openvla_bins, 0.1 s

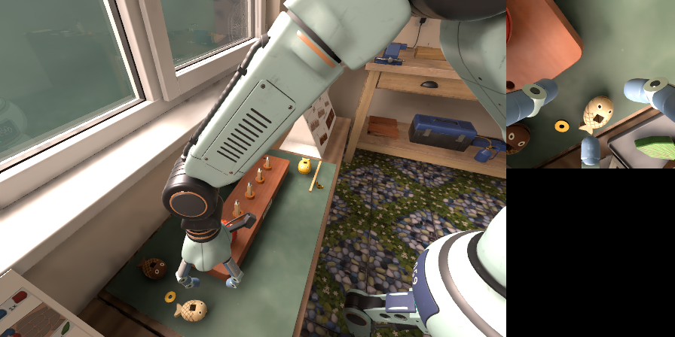R -83 219 489, 1 78 63, 0 63 -78, 64, tips 0 -40 147, 35 20 146, -35 20 147. Base. Camera 592, -1 -78 -63

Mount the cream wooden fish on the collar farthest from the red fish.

117 141 124 128 122 122 99 128 127 129 131 129 129 126 129 129 128 128 128
